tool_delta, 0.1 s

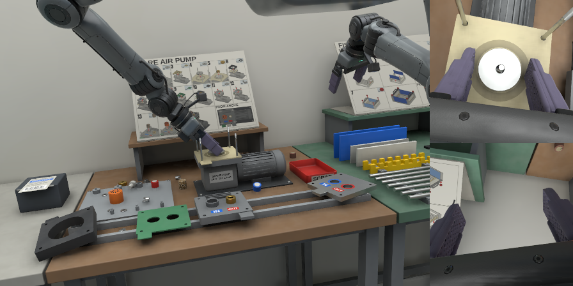R 416 133 1181, -5 79 61, -90 23 -37, 94. L -23 280 1054, 66 74 11, 17 0 -99, 61. Base. Camera 1268, -2 24 97, 100 9 0

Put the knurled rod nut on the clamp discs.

L503500496500500500505 B500500500
